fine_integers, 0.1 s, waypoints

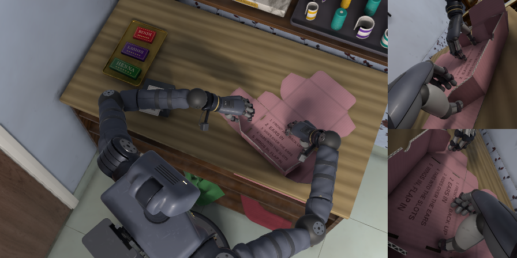R 626 -52 17, 1 0 -100, 9 100 0, 68, tips 15 5 124, 21 92 125, 4 84 125, -12 86 122, -27 88 109. L 532 142 53, 26 -25 -93, -68 64 -36, 32, tips 15 -23 124, 21 -70 125, 4 -70 125, -12 -71 122, -28 -73 109. Base. Camera -53 -334 1749, 23 31 -92, 74 -67 -4
62599,-5210,1671,1358,31259,19,6837,1514,461,12445,2095,9219,12540,412,8377,12471,-1228,8606,12171,-2729,8767,10924,53151,14217,5259,-11635,27142,-5032,3231,1541,-2265,12445,2075,-6970,12516,417,-7022,12536,-1220,-7067,12154,-2765,-7257,10885,0,0,0

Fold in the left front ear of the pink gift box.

62598,-5570,-809,1378,31415,8,5225,1615,3008,12246,2096,7615,12536,414,7923,12470,-1224,8627,12171,-2731,8822,10920,55270,11440,5443,-9097,28490,-5200,3099,1525,-2364,12464,2073,-6925,12567,418,-6970,12459,-1222,-7063,12157,-2759,-7244,10884,-7,0,4
